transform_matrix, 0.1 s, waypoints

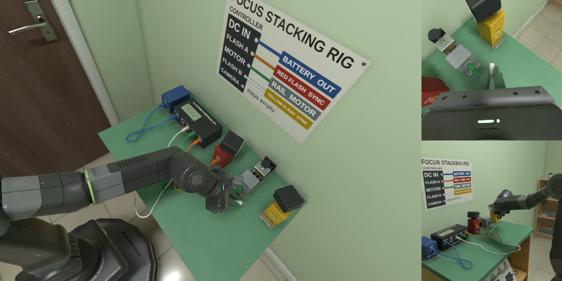R 541 -276 92, 42 -48 -77, -75 -66 0, 11. Base. Camera 303 -316 701, 46 33 -82, 70 -71 10
matrix: 0.505 -0.752 0.424 0.541 -0.576 -0.659 -0.484 -0.276 0.643 0.000 -0.766 0.092; gripper: 0.011
base: 0.000 0.000 0.000

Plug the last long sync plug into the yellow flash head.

matrix: 0.621 -0.577 0.531 0.544 -0.439 -0.817 -0.374 -0.308 0.649 -0.001 -0.761 0.091; gripper: 0.000
